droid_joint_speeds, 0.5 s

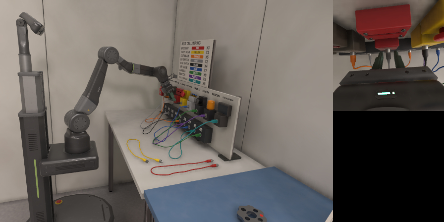R joints -17 34 65 -11 53 22, 716 97 1028, 50 0 -87, -1 -100 0, 30. Torso joints 346. Base. Camera 71 -1287 1328, 39 89 -25, 92 -38 7

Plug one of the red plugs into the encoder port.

[-0.02, -0.10, 0.08, -0.01, 0.03, 0.02, 0.72, 0.000, 0.000, 0.000, 0.000]
